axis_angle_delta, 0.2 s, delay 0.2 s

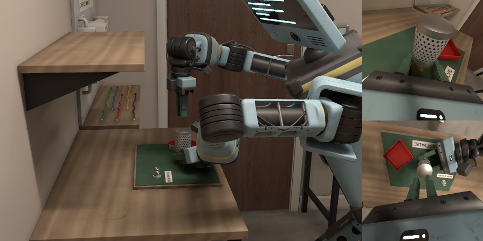R 527 26 1026, 0 0 -100, -59 81 0, 16. L 521 32 884, 68 -63 -37, -68 -73 0, 49. Base. Camera 248 1393 1423, 19 -94 -29, -98 -20 0

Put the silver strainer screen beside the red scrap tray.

right position: 0.2 0.0 0.5; rotation: 0.05 -0.14 -0.99 2.2; gripper: 4.0
left position: 0.0 0.0 0.0; rotation: 0.97 -0.03 0.25 0.2; gripper: 3.9
base: 0.0 0.0 0.0
